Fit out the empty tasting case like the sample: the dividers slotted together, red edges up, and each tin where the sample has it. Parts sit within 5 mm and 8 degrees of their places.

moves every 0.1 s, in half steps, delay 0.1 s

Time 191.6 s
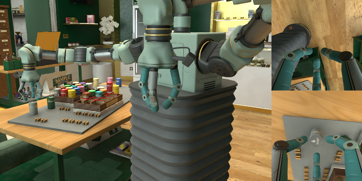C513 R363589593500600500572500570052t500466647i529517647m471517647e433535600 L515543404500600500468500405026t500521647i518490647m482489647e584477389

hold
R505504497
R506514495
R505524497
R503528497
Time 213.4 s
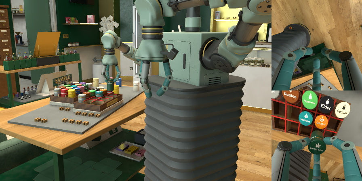C513 R464572631498600500562501578037t500475646i524514646m476514646e514546670 L513543437500600500453500412026t500521647i518490647m482489647e579477411

R506528500501500498500
R506540500e513514498
R506540500e516508501
R504538499e516504501
R504536499e515506500
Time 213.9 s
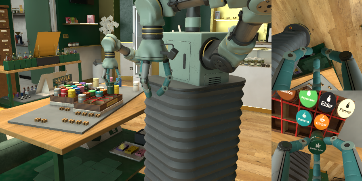C513 R465578631500600501562500578037t500475646i524514646m476514646e516548670 L513543437500600500453500412026t500521647i518490647m482489647e579477411

R502540501e515508500
R502542501e515508500
R502540501e513506500
R503530499e510502501
R503518499e504502499
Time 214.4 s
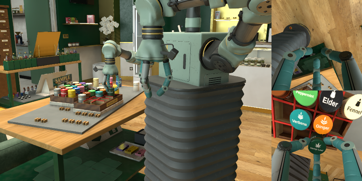C513 R465587631500600501562500578037t500475646i524514646m476514646e519550670 L513543437500600500453500412026t500521647i518490647m482489647e579477411

hold
hold
hold
R504496501t500510496i486491494m514493494
Rt500504499i495497499m505497499e497490501
R502494501t500499500i501500500m499500500
